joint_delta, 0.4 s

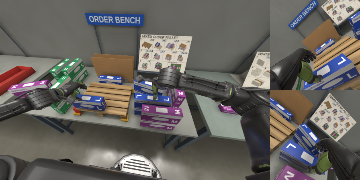R joints 81 29 -79 118 49 -96 82, 463 -52 254, 0 -1 -100, 100 1 0, 67, tips 15 5 124, 21 88 125, 4 88 125, -12 89 122, -27 91 109. L joints 83 100 -100 130 30 -35 63, 424 393 221, 34 0 -94, -94 0 -34, 61, tips 15 -9 125, 21 -85 125, 4 -84 126, -13 -85 122, -27 -87 109. Torso joints 404. Base. Camera 100 13 653, 68 9 -73, 14 -99 0

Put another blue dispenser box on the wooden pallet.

R499500499499499501500499t500500500i500500500m500500500r500500500l500501500 L515375548397594459449499t500500500i500500500m500500500r500500500 B500500500
